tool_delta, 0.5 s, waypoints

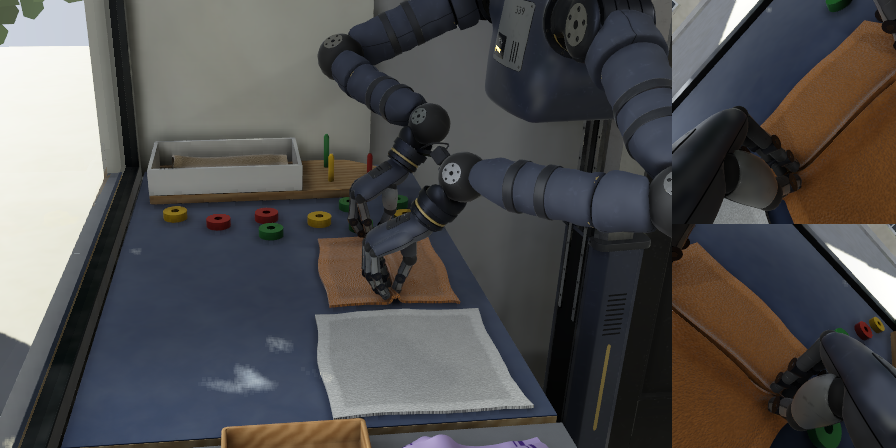R 72 588 1297, 0 100 -2, -96 0 -28, 2, tips 15 35 125, 21 52 126, 3 52 125, -12 47 122, -28 49 109. L 87 589 1112, 0 100 2, 99 0 -13, 1, tips 16 -33 125, 22 -48 125, 4 -50 126, -13 -47 122, -28 -49 109. Base. Camera 1544, 0 40 92, 100 -1 0

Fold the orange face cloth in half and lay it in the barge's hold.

R500500469500500500498t504534485i499481492m501492496r500500500l500500500 L501500468500500500499t503468486i497517491m501509495r500500500l500499500 B500500500
